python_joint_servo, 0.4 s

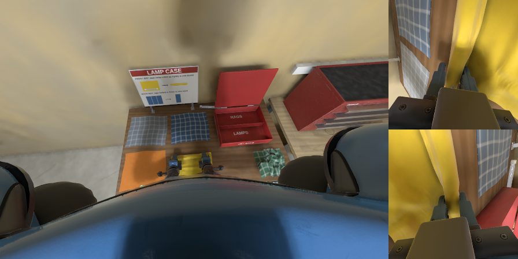R joints -51 -27 96 -48 -48 -12, 331 -99 30, 71 0 -71, 71 0 71, 24. L joints -50 -27 96 -48 -47 -12, 333 100 30, 71 -1 -70, -70 0 -71, 29. Torso joints 834. Base. Head -6 63. Camera 93 -6 920, 45 -5 -89, -10 -99 0
right.servo_j([-0.895, -0.475, 1.669, -0.842, -0.833, -0.206])
right.gripper.move(0.024)
left.servo_j([-0.880, -0.477, 1.671, -0.839, -0.817, -0.213])
left.gripper.move(0.029)
torso.move(0.834)
base.move(0.000, 0.000, 0.000)
head.move(-0.102, 1.098)

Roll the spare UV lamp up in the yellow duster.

right.gripper.move(0.016)
left.servo_j([-0.890, -0.505, 1.745, -0.760, -0.865, -0.283])
left.gripper.move(0.053)
